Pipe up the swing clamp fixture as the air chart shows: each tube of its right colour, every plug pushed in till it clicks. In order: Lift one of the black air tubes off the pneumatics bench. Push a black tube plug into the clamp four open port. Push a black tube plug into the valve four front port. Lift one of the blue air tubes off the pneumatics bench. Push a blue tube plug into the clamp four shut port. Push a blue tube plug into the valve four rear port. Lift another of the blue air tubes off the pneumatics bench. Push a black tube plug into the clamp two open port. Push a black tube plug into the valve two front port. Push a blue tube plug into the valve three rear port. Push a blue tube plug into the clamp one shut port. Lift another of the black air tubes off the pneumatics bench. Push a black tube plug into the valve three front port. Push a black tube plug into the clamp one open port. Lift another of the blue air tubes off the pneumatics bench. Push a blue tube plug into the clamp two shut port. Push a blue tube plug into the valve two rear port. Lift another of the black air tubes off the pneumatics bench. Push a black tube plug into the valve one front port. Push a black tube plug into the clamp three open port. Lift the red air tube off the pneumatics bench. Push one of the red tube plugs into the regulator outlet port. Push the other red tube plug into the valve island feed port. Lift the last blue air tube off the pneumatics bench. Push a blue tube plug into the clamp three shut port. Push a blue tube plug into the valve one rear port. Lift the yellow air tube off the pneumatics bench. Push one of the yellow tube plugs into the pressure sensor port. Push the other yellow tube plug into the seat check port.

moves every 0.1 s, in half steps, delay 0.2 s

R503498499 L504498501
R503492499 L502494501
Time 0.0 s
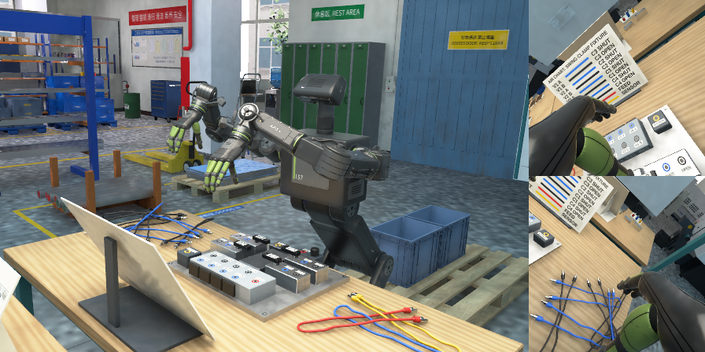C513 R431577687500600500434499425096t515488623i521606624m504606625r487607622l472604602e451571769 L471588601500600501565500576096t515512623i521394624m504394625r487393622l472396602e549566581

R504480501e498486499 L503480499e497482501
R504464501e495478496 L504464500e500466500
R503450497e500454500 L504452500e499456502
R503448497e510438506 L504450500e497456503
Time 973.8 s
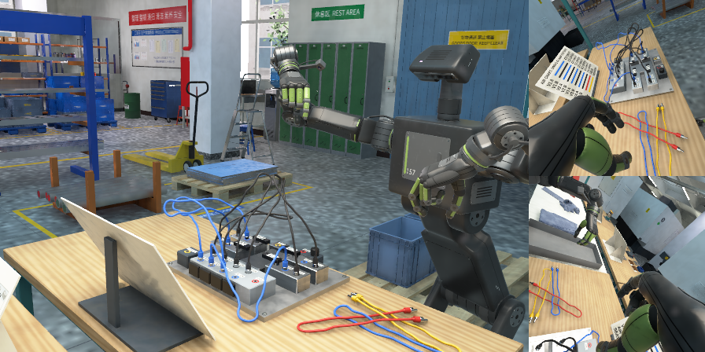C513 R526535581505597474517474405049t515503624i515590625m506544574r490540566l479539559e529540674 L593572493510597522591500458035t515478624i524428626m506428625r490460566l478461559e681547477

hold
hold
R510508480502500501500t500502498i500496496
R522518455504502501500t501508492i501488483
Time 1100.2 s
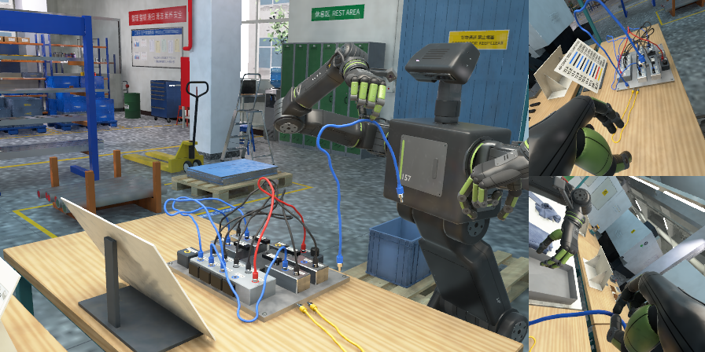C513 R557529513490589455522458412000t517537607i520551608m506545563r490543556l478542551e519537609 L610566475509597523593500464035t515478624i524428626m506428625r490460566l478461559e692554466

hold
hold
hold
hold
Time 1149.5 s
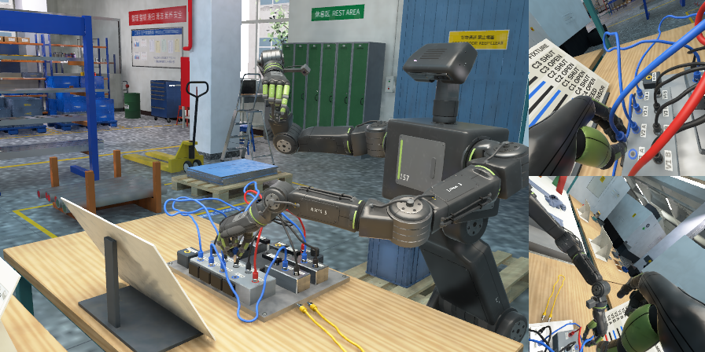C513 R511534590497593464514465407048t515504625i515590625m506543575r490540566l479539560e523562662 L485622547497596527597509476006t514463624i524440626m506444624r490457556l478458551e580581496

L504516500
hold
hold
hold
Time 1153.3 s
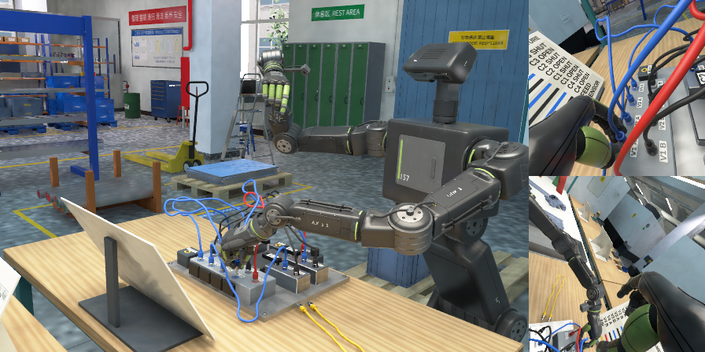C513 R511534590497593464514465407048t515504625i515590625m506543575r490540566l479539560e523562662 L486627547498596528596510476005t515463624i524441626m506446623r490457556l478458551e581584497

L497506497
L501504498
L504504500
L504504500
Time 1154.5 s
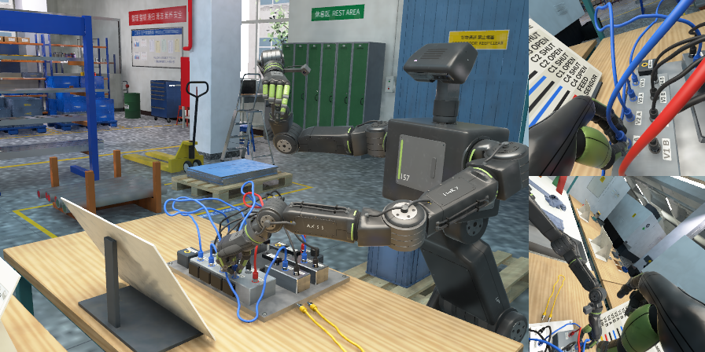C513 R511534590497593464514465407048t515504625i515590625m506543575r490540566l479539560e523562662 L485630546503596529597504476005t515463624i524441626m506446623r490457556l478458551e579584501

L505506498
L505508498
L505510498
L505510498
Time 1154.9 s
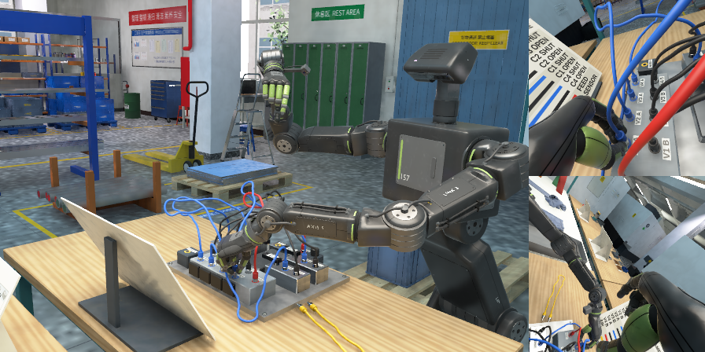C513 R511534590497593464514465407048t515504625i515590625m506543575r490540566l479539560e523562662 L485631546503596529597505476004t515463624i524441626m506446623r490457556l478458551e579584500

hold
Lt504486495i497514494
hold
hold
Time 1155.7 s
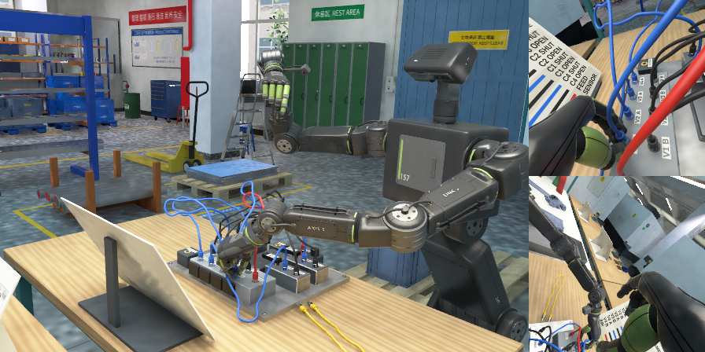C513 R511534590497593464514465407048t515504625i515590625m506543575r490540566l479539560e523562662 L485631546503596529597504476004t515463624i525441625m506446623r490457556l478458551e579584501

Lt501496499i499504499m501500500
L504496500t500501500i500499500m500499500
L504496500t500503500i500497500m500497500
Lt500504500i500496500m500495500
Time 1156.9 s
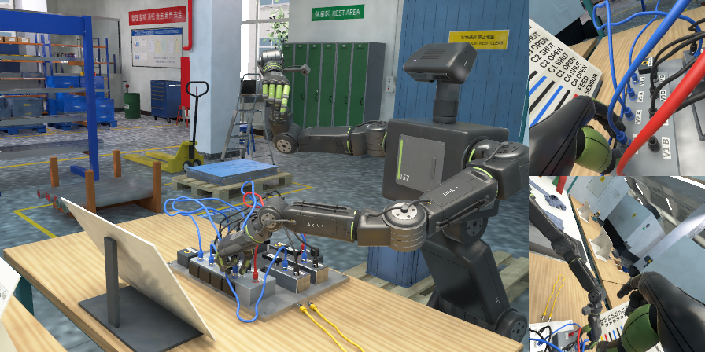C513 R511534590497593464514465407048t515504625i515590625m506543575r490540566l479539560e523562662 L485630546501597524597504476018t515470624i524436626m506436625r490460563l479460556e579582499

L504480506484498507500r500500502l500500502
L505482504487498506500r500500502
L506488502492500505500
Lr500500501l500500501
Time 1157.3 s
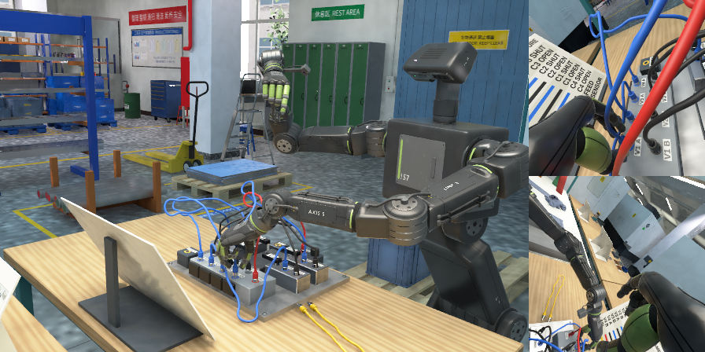C513 R511534590497593464514465407048t515504625i515590625m506543575r490540566l479539560e523562662 L485626547496599512597507477019t515470624i524436626m506436625r490460565l479461559e578579498

L504498500500500500500
Lt500496501i500506500m500504501
hold
Lt500496500i500506500m500505500
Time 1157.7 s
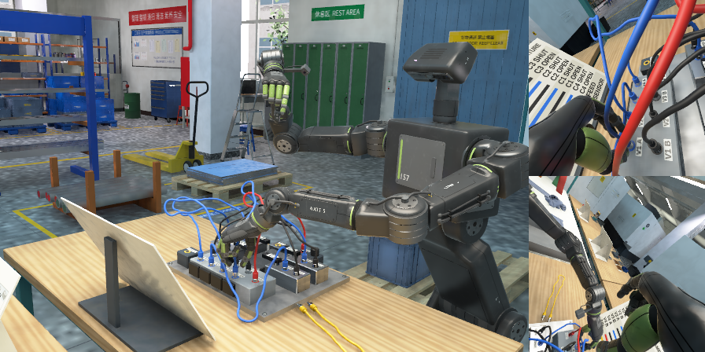C513 R511534590497593464514465407048t515504625i515590625m506543575r490540566l479539560e523562662 L486626547496599512597507476015t515468625i524439626m506438626r490460566l478461560e578579497

Li500502499m500501499
Lt501493498i499504499m500503499r500500499l501499499
Lt500497500i500502500m500503500r499500500l501500500
Lt500495498i499503499m500503499r500500499
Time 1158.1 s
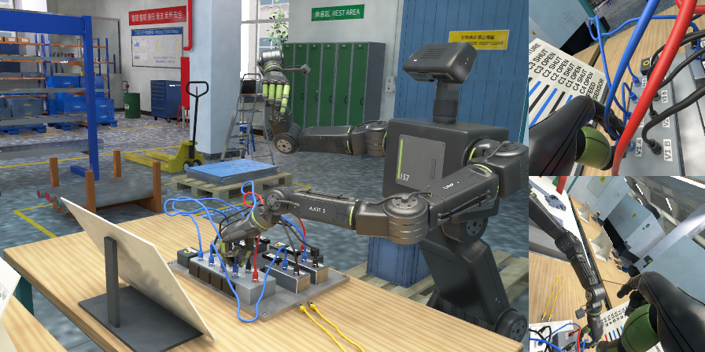C513 R511534590497593464514465407048t515504625i515590625m506543575r490540566l479539560e523562662 L486626547496599512597507476007t515464624i524443625m506441625r490460566l479461559e578579497

Lt501490497i499505498m500505498r500500497l500500498
L503498499t500499500i500501500m500501500r501500500l500499500
L503500499t501494498i500504499m500503499r500500499l500499499
L503504499t501488496i499507498m500505498r500500497l500500498
L503508499r500500497l501500497
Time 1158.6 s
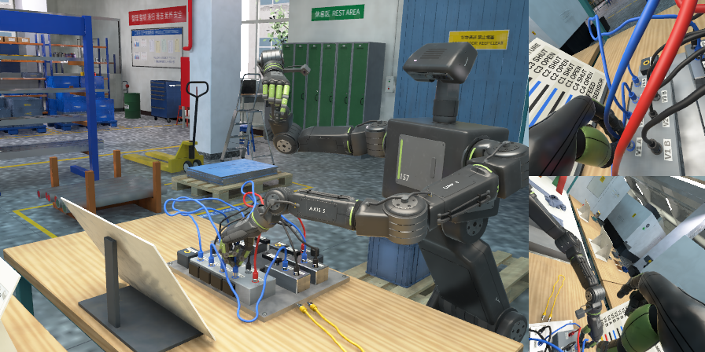C513 R511534590497593464514465407048t515504625i515590625m506543575r490540566l479539560e523562662 L486626547496599512597507476000t515460623i524445625m506445624r490460565l479461558e578579498

L504508500t501491497i498505498r500500497
L504512500t501495498m499502499r500500497l501499498
L505514498t500499500i499502500m500500501l500500498
L505518498m500500501r500499497l500500498
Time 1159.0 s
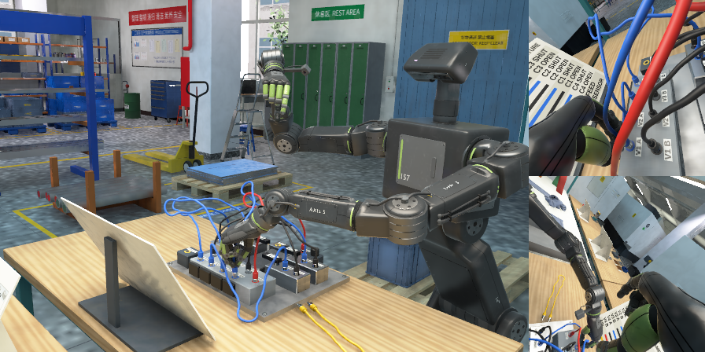C513 R511534590497593464514465407048t515504625i515590625m506543575r490540566l479539560e523562662 L486626547495599512597508476000t515456622i523447625m506447623r490460561l479460556e578579498

L505520498t501500500l500499498
L505524498t500505502i500499500m500497502r499498500l500499500
L507526498r499500503l500500502
L507528498r500500504l500501504
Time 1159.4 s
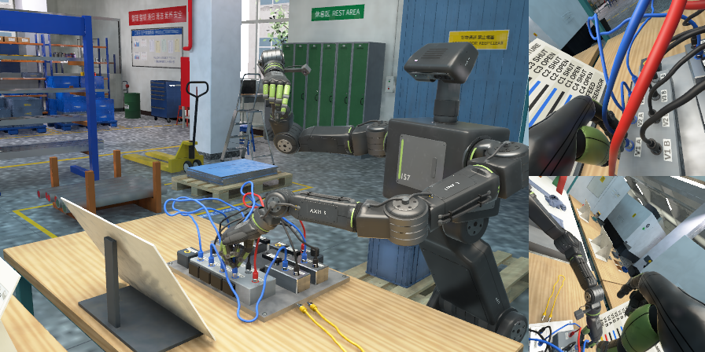C513 R511534590497593464514465407048t515504625i515590625m506543575r490540566l479539560e523562662 L485627547494599512597508476000t515457622i523447625m506448623r490459558l479459553e579580498

L505526498r500501504
hold
Lr500500502l501500501
hold
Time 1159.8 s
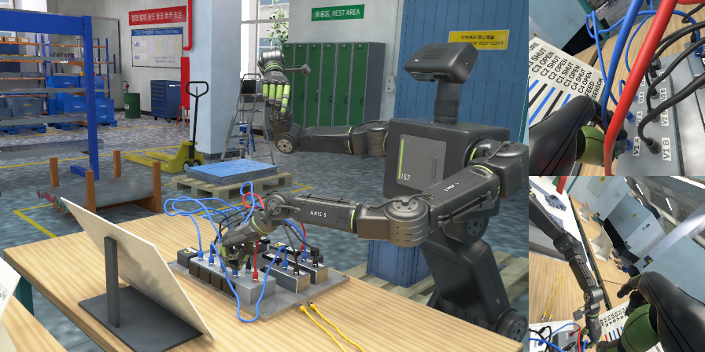C513 R511534590497593464514465407048t515504625i515590625m506543575r490540566l479539560e523562662 L485628547494599512597509476000t515460624i523448625m506449622r490459563l478460557e579580498

Ll500500501
L505522498
L505514498
L507506498
L505500498
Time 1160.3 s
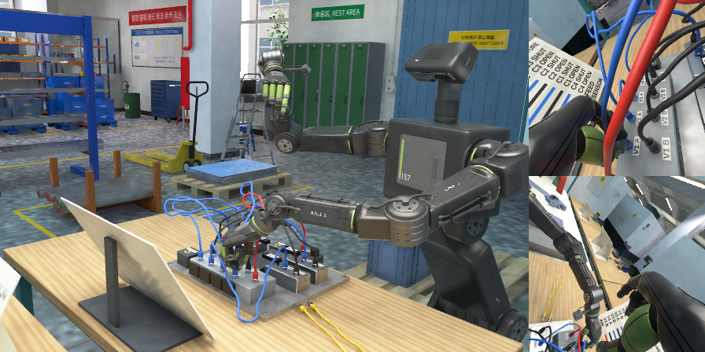C513 R511534590497593464514465407048t515504625i515590625m506543575r490540566l479539560e523562662 L486628547495599512597508476000t515460624i523447625m506449622r490459564l478460558e579580498

L504496500t500501500
L504496500t500503500i501496501m501494503r500500501
Lt500507500i501492500m501489502l501500501
Lt500510500i500489500m500487502r500500502
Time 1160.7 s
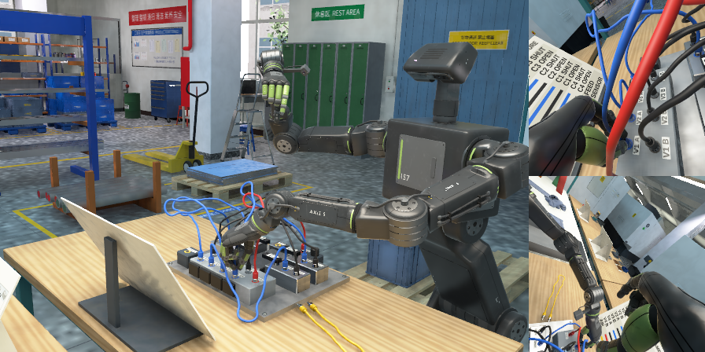C513 R511534590497593464514465407048t515504625i515590625m506543575r490540566l479539560e523562662 L486628547496599511597507476000t515462624i523446625m506448623r490459564l478460558e579580498

Li500489500m500487502
Lm500491501l500501501
Li500498500m500497500
Lm500501500
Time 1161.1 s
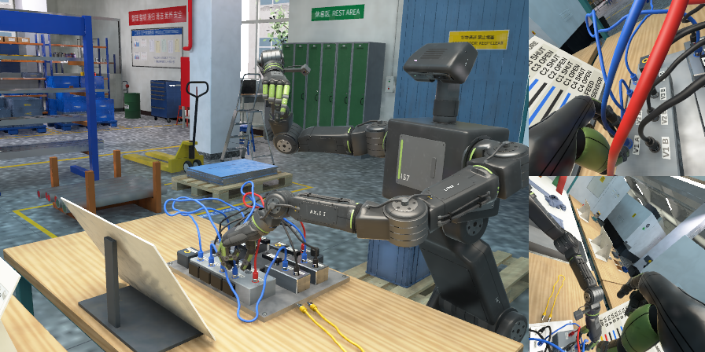C513 R511534590497593464514465407048t515504625i515590625m506543575r490540566l479539560e523562662 L486628547496599512597507476022t515471624i524434625m506434625r490459566l479461559e579580498

L505492498t500506500i500495500m500496500
L502472494
L500450489t500505500
L498430478
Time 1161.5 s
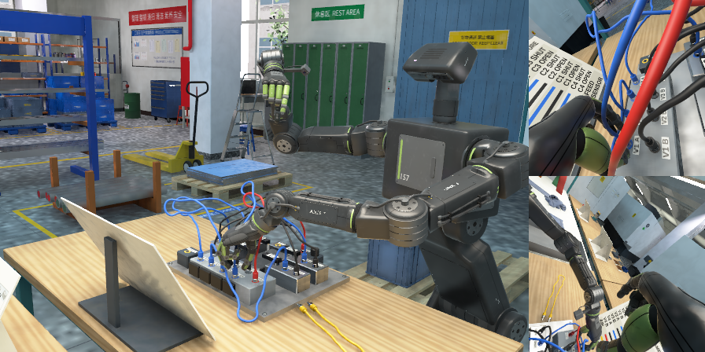C513 R511534590497593464514465407048t515504625i515590625m506543575r490540566l479539560e523562662 L486624546496599512597507476032t515476624i524429625m506429625r490459566l479461560e579579497

L496416466e493452484
L501408458503502499500
L512408453503502497500
L522410455503502497500
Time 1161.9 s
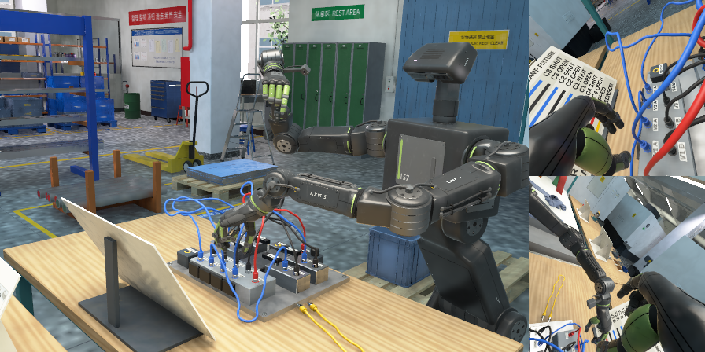C513 R511534590497593464514465407048t515504625i515590625m506543575r490540566l479539560e523562662 L485609540496599512597507476034t515477624i524429625m506429625r490459566l479461560e579570493

L529410453503502497500
L535412454503504497500
L541416454
L552428449503502499500e533466455
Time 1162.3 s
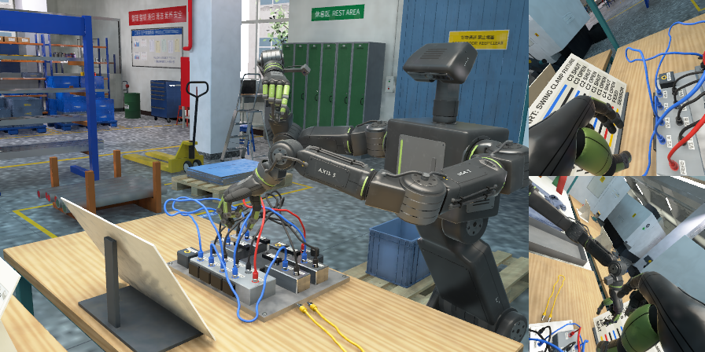C513 R511534590497593464514465407048t515504625i515590625m506543575r490540566l479539560e523562662 L490590530498599514596506474034t515477624i524429625m506429625r490459566l479461560e582562485

L562440445503502497500
L573456440503502497500
L579470440503504497500
L581482439
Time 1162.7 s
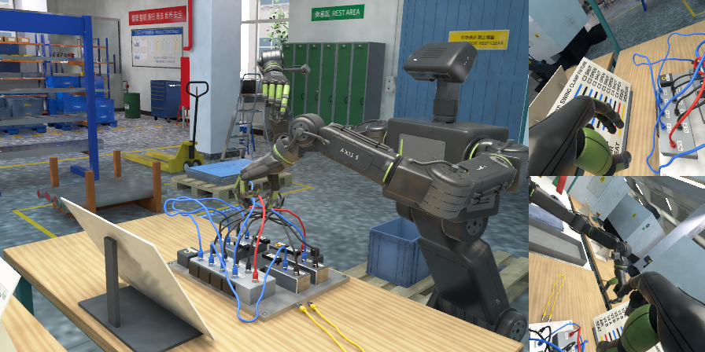C513 R511534590497593464514465407048t515504625i515590625m506543575r490540566l479539560e523561663 L503577518499599516596505473034t515477624i524429625m506429625r490459566l479461560e592557474

L584486438501502496500
L584488438504502495500
L583488440504504495500
L585490441e579502462
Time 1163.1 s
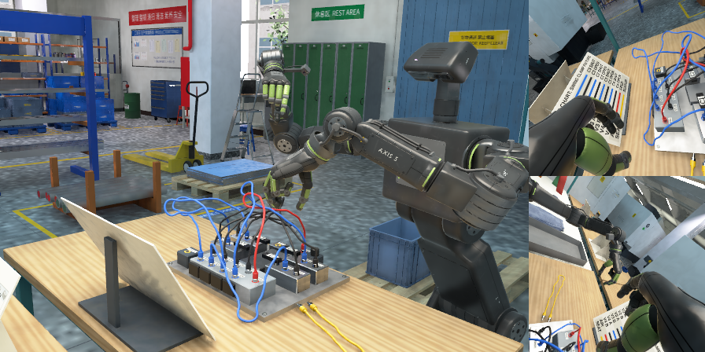C513 R511534590497593464514465407048t515504625i515590625m506543575r490540566l479539560e523562663 L521573505501598517596504471034t515477624i524429625m506429625r490459566l479461560e607559462

L586488439503502497500
L584488438503502497500
L584488438503504497500
L584488438501504496500
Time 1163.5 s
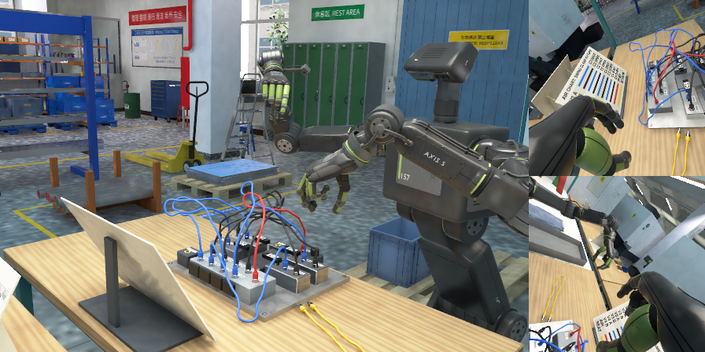C513 R511534590497593464514465407048t515504625i515590625m506543575r490540566l479539560e523562663 L539571492503598519595503469034t515477624i524429625m506429625r490459566l479461560e625559455

L583486440501502496500
L583488440503502497500
L583488440503504497500
L583486440
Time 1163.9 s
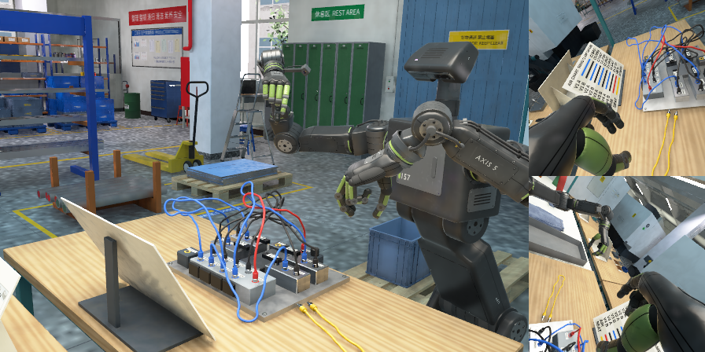C513 R511534590497593464514465407048t515504625i515590625m506543575r490540566l479539560e523562663 L557569479505598520594502467034t515477624i524429625m506429625r490459566l479461560e642559452

L583486442501502496500
L577488446501502496500
L567490453501502496500
L556490462501502496500
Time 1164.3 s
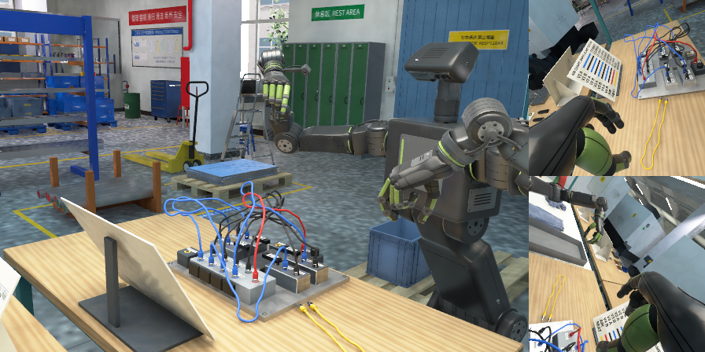C513 R511534590497593464514465407048t515504625i515590625m506543575r490540566l479539560e523562662 L576566465507597522594501465034t515477624i524429625m506429625r490459566l479461560e657558453

L541492471501502498500
L523496485
hold
L501498503
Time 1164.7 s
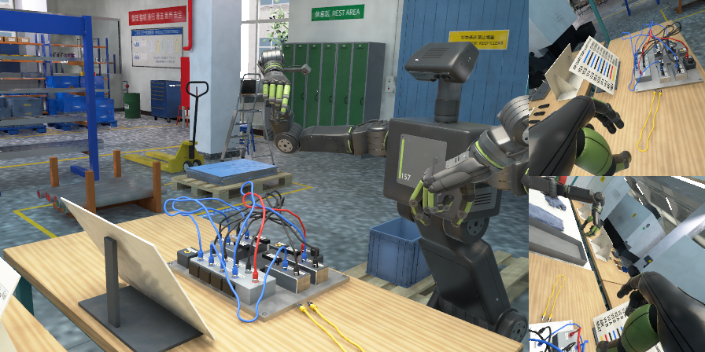C513 R511534590497593465514465407048t515504625i515590625m506543575r490540566l479539560e523562662 L583565459508597522593500464034t515477624i524429625m506429625r490459566l479461560e663557454

hold
hold
hold
hold
L500498504
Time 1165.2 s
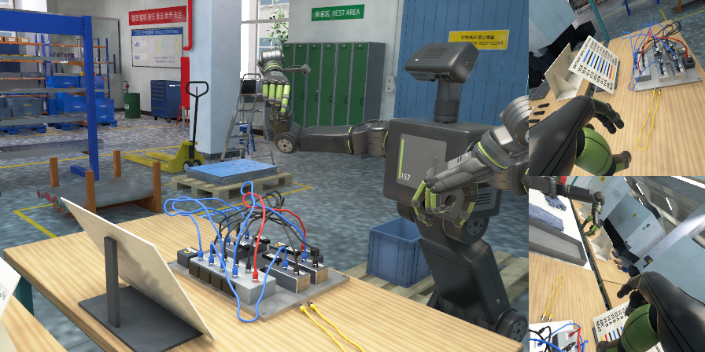C513 R511534590497593465514465407048t515504625i515590625m506543575r490540566l479539560e523562662 L583565459509597522593500464034t515477624i524429625m506429625r490459566l479461560e663557454

hold
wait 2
R514504475502506501500t500504496i500492490
R525508447504514500500t501510488i501488483
R535512426506520500500t500511483i501490484
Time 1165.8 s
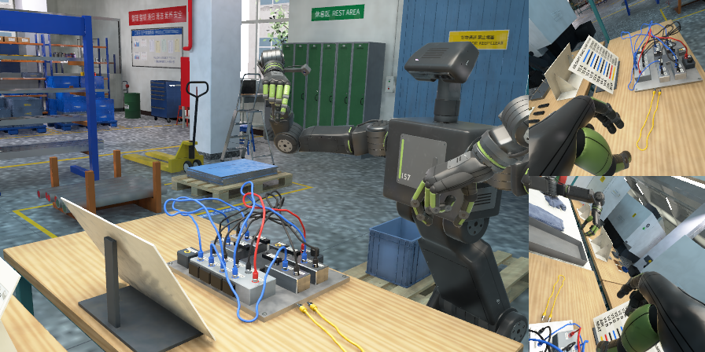C513 R511534590497593465513465407047t515504624i515589625m506543575r490540566l479539560e522561662 L583565460509597522593500464034t515477624i524429625m506429625r490459566l479461560e662557454

R540514415506524500500t500509486i501491492
R542516409507526498500t500510493i501490499
R542516407505528498500t501509498i501493500
R542516407505528498500t501509500i500495500
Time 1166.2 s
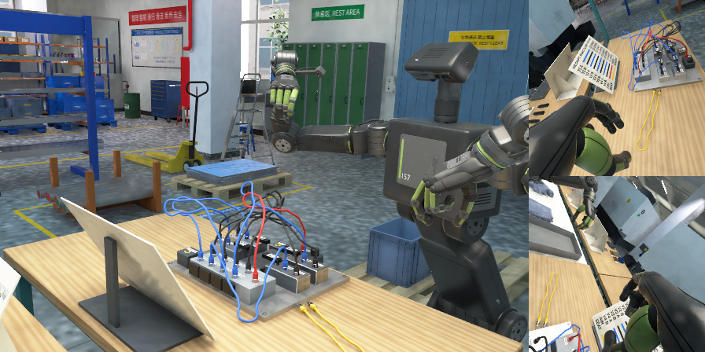C513 R518538573492595471499471404026t516518607i516574608m506543575r490540566l479539560e518558652 L583565459509597522593500464034t515477624i524429625m506429625r490459566l479461560e662557454

R542516409505526498500t500498499i500499499m500500499
R542518409505526498500t500498499i501496498m500500498r500501498l500500498
R542520409505526498500t501500500i500498500m500501500r500501500l501500500
R540526413505526498500t500503500r500500501l500500501
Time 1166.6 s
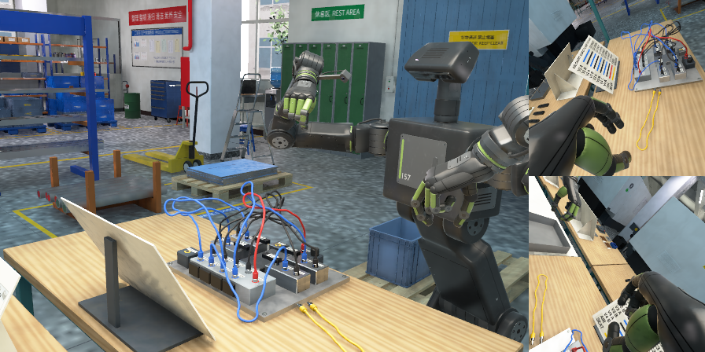C513 R527541552489597477478476405017t517524606i517568607m507543574r490540566l479539560e515552634 L583565459509597522593500464034t515477624i524429625m506429625r490459566l479461560e662557454

R538532414503526497500t501504500m500500501r500500501l500500501
R533542416504526495500t500501500i500498500
R529552421504526495500t500503499i501496498m500500498r500500498l500500498
R526560427504526495500t500501500i500499500m499500500r500499500l501500500 L500496504
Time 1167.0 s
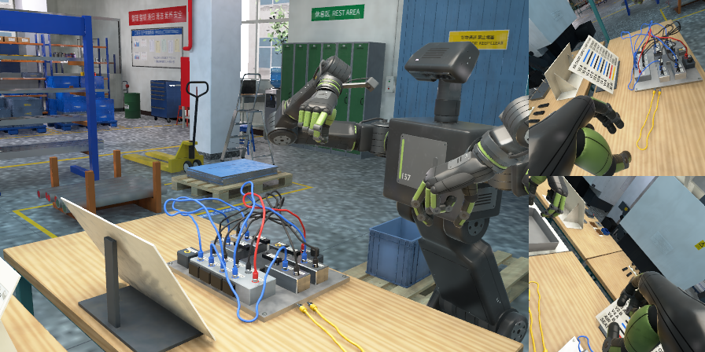C513 R536550529488598485457481412013t517527606i517565608m507543574r490541566l479539560e516547613 L583565459509597522593500464034t515477624i524429625m506429625r490459566l479461560e662557454

R522568431504528495500i500502500m500500501e521490435
R518576436504526495500r500500501l500500501e522492442
R515580444504526495500 Le501494498
R514584447504526495500
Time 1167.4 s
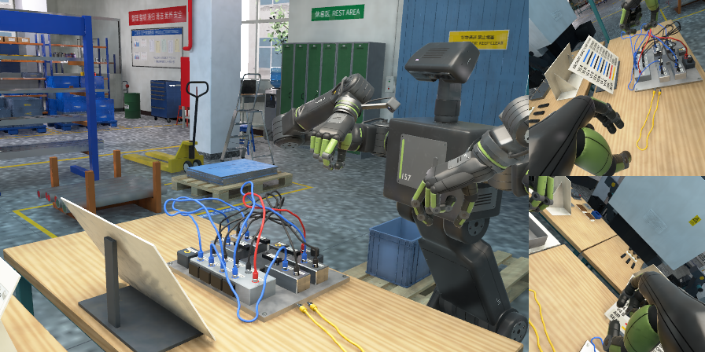C513 R541565513489599491440486422012t517528606i518566607m506543574r490540566l479539560e520546598 L583565459509597522593500464034t515477624i524429625m506429625r490459566l479461560e662557453

R511584449502526494500
R510588452502526494500
R510590457502526494500e533518448
R513592462502526494500e533492453
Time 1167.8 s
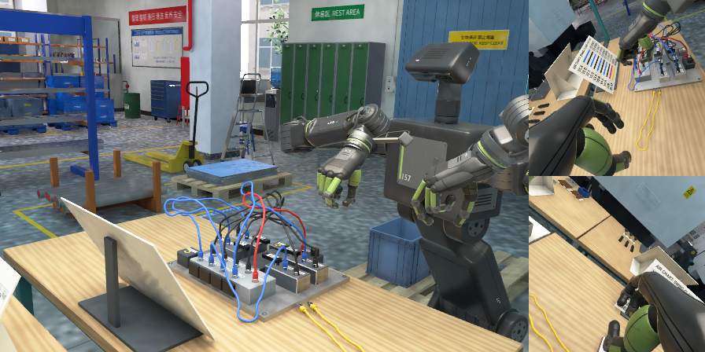C513 R543582503492600496426491433012t517528606i518566607m507543575r490540566l479539560e527554585 L583565459509597522593500464034t515477624i524429625m506429625r490459566l479461560e663556454

R511592466502526494500e533508453
R512594468500526494500e540544453
R511596472500524494500e539564459 Le501496503
R511598478500522494500
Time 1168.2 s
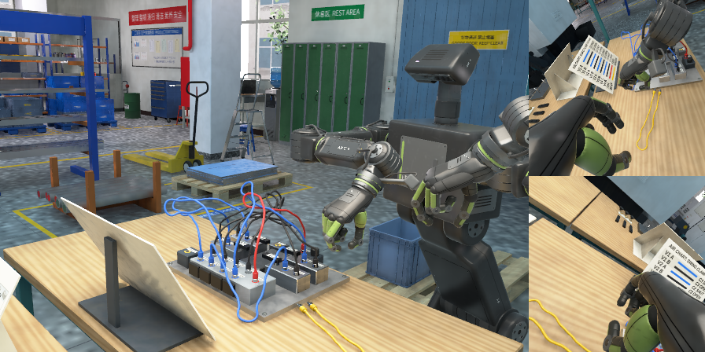C513 R545602494496600499414496449012t517528606i518566607m507543575r490540566l479539560e534558575 L583565459509597522593500464034t515477624i524429625m506429625r490459566l479461560e663556454

R511598483500518496500
R512584485498510499500e537566482
R512578492e533568491
R508562495e527554496
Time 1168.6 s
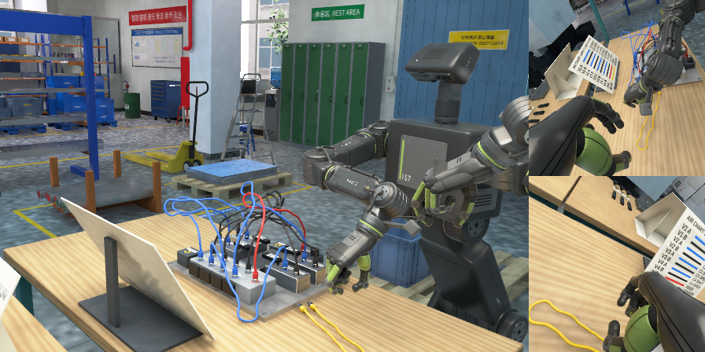C513 R547624489500600500407500462012t517528606i518566607m507543575r490540566l479539560e542572570 L583565459509597522593500464034t515477624i524429625m506429625r490459566l479461560e663556454

R505546498e522542498
R503524499e516526498
hold
R501496503
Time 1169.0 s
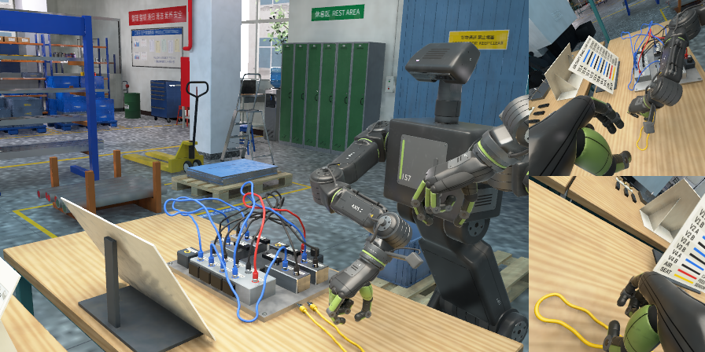C513 R549637487500600500407500463012t517528606i518566607m507543575r490540566l479539560e546582569 L583565459509597522593500464034t515477624i524429625m506429625r490459566l479461560e663556454

hold
hold
hold
R498498506
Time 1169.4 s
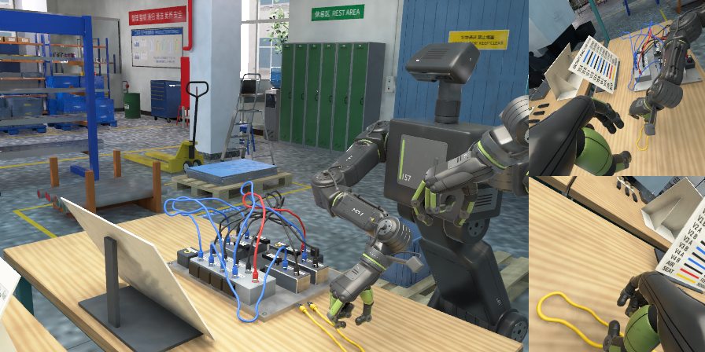C513 R549637487500600500407500463012t517528606i518566607m507543575r490540566l479539560e546582569 L583565459509597522593500464034t515477624i524429625m506429625r490459566l479461560e663556454

R497496507
hold
hold
hold
R504520501
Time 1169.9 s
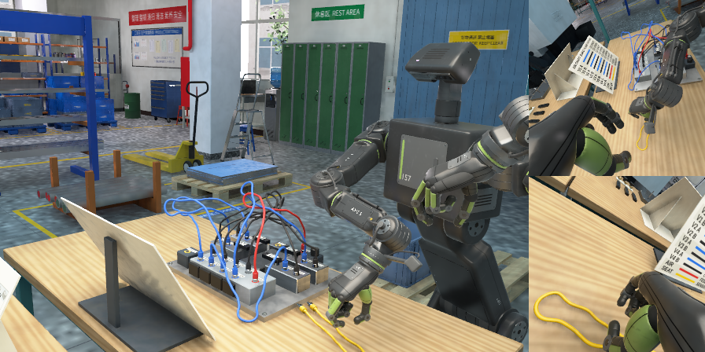C513 R548637487499600500407500463012t517528606i518566607m507543575r490540566l479539560e546582570 L583565459509597522593500464034t515477624i524429625m506429625r490459566l479461560e663556454

R504544501500502500500
R504556501e528540500
R504556501498502499500e529544503
R503546503
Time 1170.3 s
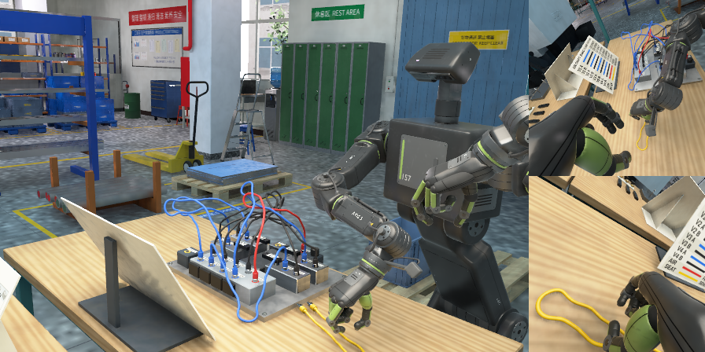C513 R549643487500600500407500463012t517528606i518566607m507543575r490540566l479539560e549587570 L583565459509597522593500464034t515477624i524429625m506429625r490459566l479461560e663556454

R503532503
R501514503
hold
R500498504500502500500
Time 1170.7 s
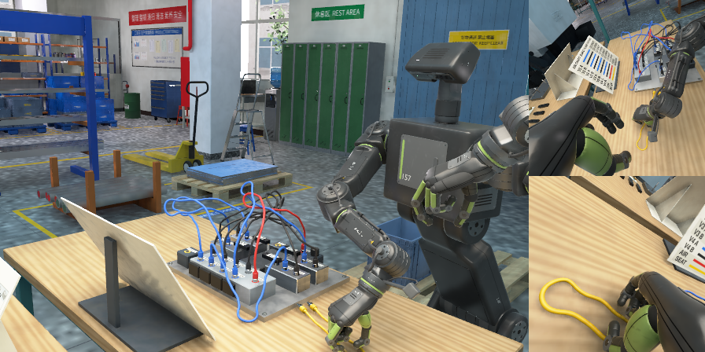C513 R549653487500600500407500464012t517528606i518566607m507543575r490540566l479539560e552591570 L583565459509597522593500464034t515477624i524429625m506429625r490459566l479461560e663556454

R500498504
R501498503500500500500
hold
R501498503
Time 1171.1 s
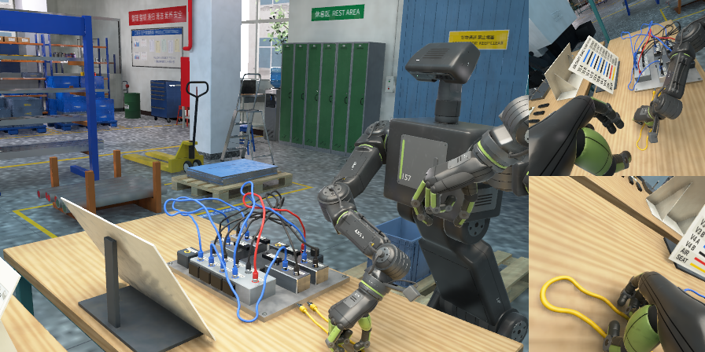C513 R549653487500600500407500464012t517528606i518566607m507543575r490540566l479539560e552591570 L583565459509597522593500464034t515477624i524429625m506429625r490459566l479461560e663556454

R500500504
R500502504
hold
R499500502
hold
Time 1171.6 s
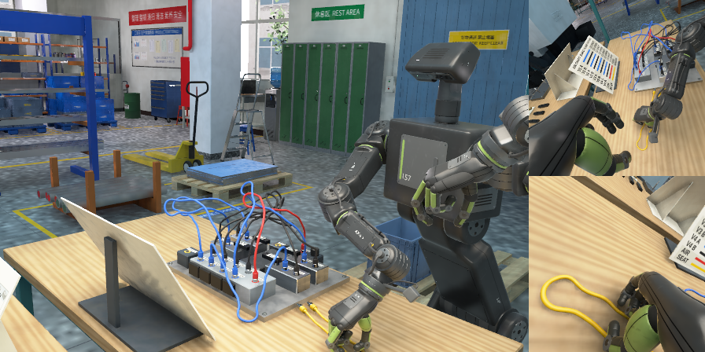C513 R549654487500600500407500464012t518528606i518566607m507543575r490540566l479539560e552592570 L583565459509597522593500464034t515477624i524429625m506429625r490459566l479461560e663556454

R501500503t500505500i500496500
hold
Ri500496501
Ri500496501
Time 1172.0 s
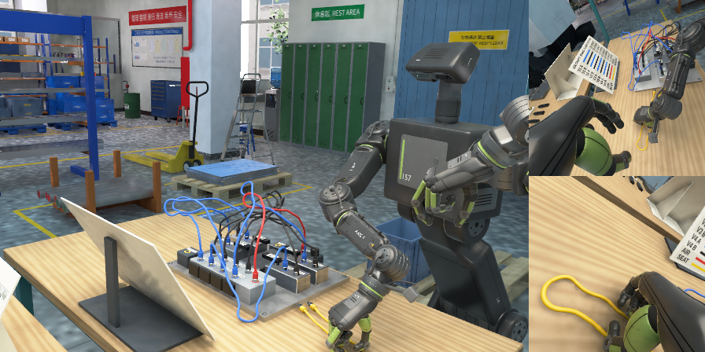C513 R549654487500600500407500464009t517529607i518563607m507543575r490540566l479539560e552592570 L583565459509597522593500464034t515477624i524429625m506429625r490459566l479461560e663556454

Rt500503500i500495500
Rt500503500i501495500
Rt500503500i501495500
Rt500504499i500495500
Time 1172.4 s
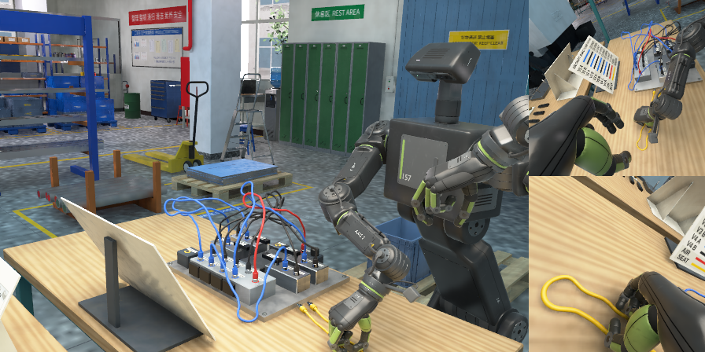C513 R549654487500600500407500464003t517532607i519558608m507543575r490540566l479539560e552592570 L583565459509597522593500464034t515477624i524429625m506429625r490459566l479461560e663556454

Ri500495500
Rt500504500i500495500
Ri501495499
Rt500504500i501495499
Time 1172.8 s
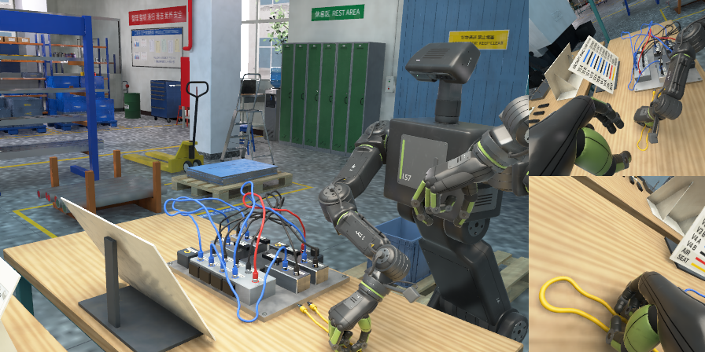C513 R549654487500600500407500464000t517536607i519552608m507543575r490540566l479539560e552592570 L583565459509597522593500464034t515477624i524429625m506429625r490459566l479461560e663556454

hold
Rt500501499i500498499
Rt501504497i501496497m500500498r500500499l500500499
Rt501507496i501494496m500500497r500500497l501500497
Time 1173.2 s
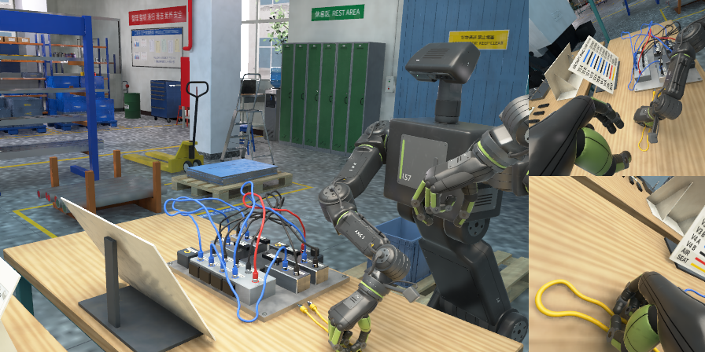C513 R549654487500600500407500464000t517536607i519551609m507543575r490540566l479539560e552592570 L583565459509597522593500464034t515477624i524429625m506429625r490459566l479461560e663556454

Rt501508496i501493496m500500497
Ri501493496m500500497r500500497l501501497
Rm500500497r500500497l501500497
Rm500500497r500500497l500500498
